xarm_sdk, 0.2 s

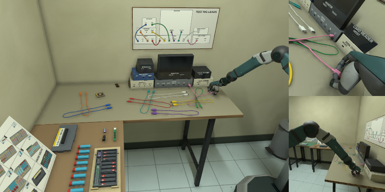R 376 -599 817, 10 0 -100, 33 -94 4, 4, tips 18 33 106, 18 60 108, 6 44 67. Base. Camera 1087 761 1633, -10 -85 -51, -99 11 2
arm.set_servo_cartesian([376.1, -598.9, 817.3, 177.9, -5.3, 19.7])
arm.set_gripper_position(36)
arm.move_thumb(18.2, 32.6, 106.2)
arm.move_index(18.1, 59.6, 107.9)
arm.move_middle(6.5, 43.7, 66.6)
base.move(0.0, 0.0, 0.0)

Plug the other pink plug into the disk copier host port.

arm.set_servo_cartesian([375.6, -600.2, 816.9, 177.7, 3.1, 30.6])
arm.set_gripper_position(0)
arm.move_thumb(18.3, 34.6, 104.9)
arm.move_index(18.6, 55.5, 105.8)
arm.move_middle(6.4, 43.7, 65.5)
